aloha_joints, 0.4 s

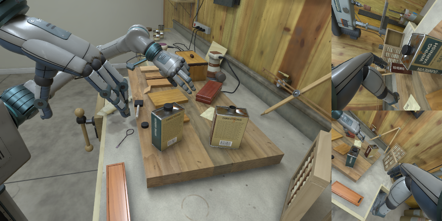R joints 151 23 71 74 -25 -93 51, 499 0 395, 0 0 -100, 88 47 0, 93, tips 15 -10 122, 21 103 119, 4 105 123, -13 105 119, -28 101 98. L joints 139 80 68 98 79 65 128, 594 382 261, 54 27 -80, -68 70 -22, 84, tips 15 2 122, 23 -96 121, 6 -97 123, -9 -32 78, -18 -32 70. Torso joints 771. Camera 676 -215 557, -19 81 -55, 97 24 2
[2.423, 1.389, 1.180, 1.712, 1.378, 1.128, 2.235, 0.90, 0.015, 0.002, 0.122, 0.023, -0.096, 0.121, 0.006, -0.097, 0.123, -0.009, -0.032, 0.078, -0.018, -0.032, 0.070, 2.629, 0.395, 1.243, 1.298, -0.439, -1.619, 0.888, 1.00, 0.015, -0.010, 0.122, 0.021, 0.103, 0.119, 0.004, 0.105, 0.123, -0.013, 0.105, 0.119, -0.028, 0.101, 0.098, 0.771]

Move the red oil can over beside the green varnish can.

[2.301, 1.276, 1.187, 1.540, 1.674, 0.993, 1.814, 0.90, 0.015, 0.002, 0.122, 0.023, -0.096, 0.122, 0.006, -0.097, 0.123, -0.009, -0.032, 0.078, -0.018, -0.032, 0.071, 2.629, 0.395, 1.243, 1.298, -0.439, -1.619, 0.888, 1.00, 0.015, -0.010, 0.122, 0.021, 0.103, 0.119, 0.004, 0.105, 0.123, -0.013, 0.105, 0.119, -0.028, 0.101, 0.098, 0.771]
